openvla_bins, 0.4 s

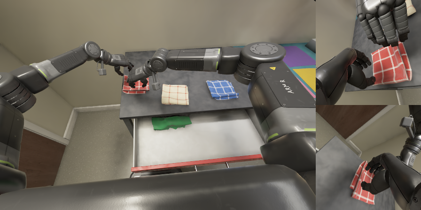R -104 -105 639, -6 29 95, -100 -1 -6, 35, tips 15 22 124, 21 71 125, 4 72 125, -12 72 121, -28 74 109. L -187 -190 698, 1 33 95, -92 37 -12, 34, tips 15 -22 124, 21 -72 126, 4 -71 125, -12 -72 122, -28 -74 110. Base. Head -5 56. Camera 1412, 0 -55 -84

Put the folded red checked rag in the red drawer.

89 123 149 135 120 114 92 128 128 128 128 128 128 128 128 128 128 128 128 128 128 128 116 122 148 139 137 147 91 128 128 128 128 128 128 128 128 128 128 128 128 128 128 128 128 128 128 128 128
